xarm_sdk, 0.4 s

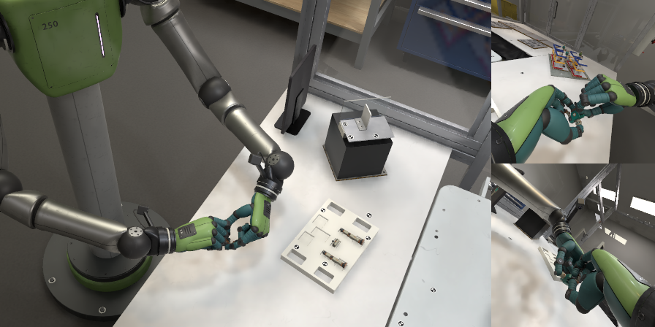R 634 97 100, 30 60 -74, 19 72 66, 0, tips 18 35 106, 19 55 107, 6 45 63, -10 43 56, -22 42 50. L 630 108 97, -21 -81 -55, -97 26 -1, 21, tips 15 -22 124, 15 -70 125, 6 -45 63, -10 -43 56, -22 -42 51. Camera 1221 -334 1241, -51 41 -76, 57 82 6
right.set_servo_cartesian([634.5, 96.9, 100.4, 138.2, 5.9, 160.2])
right.set_gripper_position(0)
right.move_thumb(18.1, 35.4, 105.8)
right.move_index(19.2, 55.5, 107.3)
right.move_middle(6.4, 45.1, 63.0)
right.move_ring(-10.3, 42.7, 55.8)
right.move_little(-22.0, 41.8, 50.5)
left.set_servo_cartesian([629.6, 108.3, 97.2, -179.2, -56.4, -105.8])
left.set_gripper_position(183)
left.move_thumb(15.3, -21.8, 124.3)
left.move_index(15.4, -69.7, 125.3)
left.move_middle(6.3, -45.3, 62.7)
left.move_ring(-10.3, -43.0, 55.6)
left.move_little(-22.0, -42.1, 50.8)

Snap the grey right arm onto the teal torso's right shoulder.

right.set_servo_cartesian([631.0, 98.3, 99.8, 138.2, 5.9, 160.2])
right.set_gripper_position(4)
right.move_thumb(18.5, 38.7, 104.0)
right.move_index(20.0, 50.8, 104.7)
right.move_middle(6.4, 44.4, 63.0)
right.move_ring(-10.4, 42.8, 55.4)
right.move_little(-21.6, 41.9, 50.5)
left.set_servo_cartesian([630.2, 108.0, 98.4, -179.1, -56.4, -105.8])
left.set_gripper_position(50)
left.move_thumb(18.1, -39.5, 120.1)
left.move_index(17.4, -53.6, 121.3)
left.move_middle(6.4, -45.3, 62.6)
left.move_ring(-10.5, -43.3, 55.5)
left.move_little(-21.6, -42.0, 50.7)
